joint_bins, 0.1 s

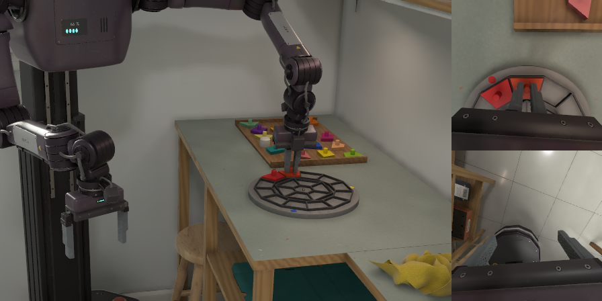R joints 7 -4 -1 92 -23 -100 24, 480 -168 810, 0 0 -100, 0 -100 0, 110. L joints 82 68 -114 84 -68 -2 78, 393 469 820, -15 8 -98, 48 88 0, 12. Torso joints 777. Base. Camera 1632 -748 1465, -74 59 -33, 61 79 3

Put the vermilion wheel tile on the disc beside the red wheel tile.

128 128 128 128 128 128 128 255 128 128 128 128 128 128 128 66 128 128 128 128
